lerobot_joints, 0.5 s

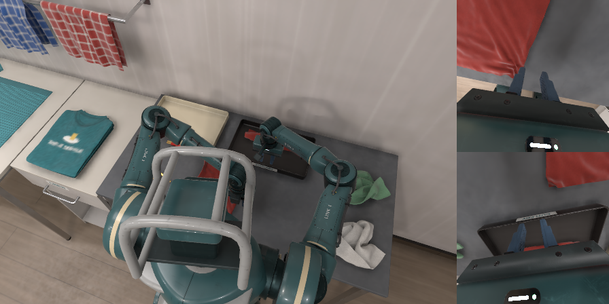R joints 91 11 -105 70 -85 76 -122, 529 -32 92, 1 -1 -100, -1 100 -1, 30. L joints 98 16 -110 118 88 -71 102, 318 17 96, 1 0 -100, 2 -100 0, 32. Torso joints 444. Base. Camera -124 -131 1122, 52 21 -83, 34 -94 -3
{"right_j1.pos": 91.0, "right_j2.pos": 10.8, "right_j3.pos": -105.2, "right_j4.pos": 70.3, "right_j5.pos": -84.6, "right_j6.pos": 76.4, "right_j7.pos": -121.9, "right_grip.pos": 28, "left_j1.pos": 98.1, "left_j2.pos": 16.3, "left_j3.pos": -110.5, "left_j4.pos": 118.5, "left_j5.pos": 87.9, "left_j6.pos": -70.6, "left_j7.pos": 102.5, "left_grip.pos": 29, "t1.pos": 444.5, "forward.pos": 0.0, "left.pos": 0.0, "turn_left.pos": 0.0}

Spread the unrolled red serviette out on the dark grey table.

{"right_j1.pos": 90.8, "right_j2.pos": 10.8, "right_j3.pos": -105.2, "right_j4.pos": 69.9, "right_j5.pos": -84.6, "right_j6.pos": 76.4, "right_j7.pos": -122.2, "right_grip.pos": 28, "left_j1.pos": 97.9, "left_j2.pos": 16.1, "left_j3.pos": -110.4, "left_j4.pos": 117.9, "left_j5.pos": 88.1, "left_j6.pos": -70.7, "left_j7.pos": 102.6, "left_grip.pos": 29, "t1.pos": 444.5, "forward.pos": -60.7, "left.pos": 58.0, "turn_left.pos": 0.1}
